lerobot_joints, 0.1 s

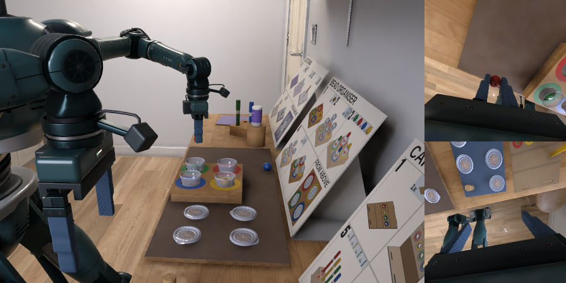R joints 112 85 -101 131 -81 97 -134, 315 -334 980, 1 1 -100, 0 -100 -1, 110. L joints 96 76 -106 117 -93 80 -127, 378 345 877, -1 0 -100, 21 -98 0, 23. Torso joints 358. Base. Camera 499 -728 1240, -7 94 -33, 100 7 0
{"right_j1.pos": 111.9, "right_j2.pos": 85.3, "right_j3.pos": -100.7, "right_j4.pos": 131.2, "right_j5.pos": -81.4, "right_j6.pos": 96.6, "right_j7.pos": -133.6, "right_grip.pos": 100, "left_j1.pos": 96.1, "left_j2.pos": 75.8, "left_j3.pos": -106.3, "left_j4.pos": 116.9, "left_j5.pos": -92.9, "left_j6.pos": 80.3, "left_j7.pos": -126.8, "left_grip.pos": 21, "t1.pos": 358.5, "forward.pos": 0.0, "left.pos": 0.0, "turn_left.pos": 0.0}

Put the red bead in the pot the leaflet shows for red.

{"right_j1.pos": 111.9, "right_j2.pos": 85.3, "right_j3.pos": -100.7, "right_j4.pos": 131.2, "right_j5.pos": -81.5, "right_j6.pos": 96.5, "right_j7.pos": -133.7, "right_grip.pos": 100, "left_j1.pos": 97.6, "left_j2.pos": 65.3, "left_j3.pos": -106.1, "left_j4.pos": 113.7, "left_j5.pos": -90.2, "left_j6.pos": 80.5, "left_j7.pos": -120.1, "left_grip.pos": 17, "t1.pos": 358.7, "forward.pos": 0.0, "left.pos": 0.0, "turn_left.pos": 0.0}
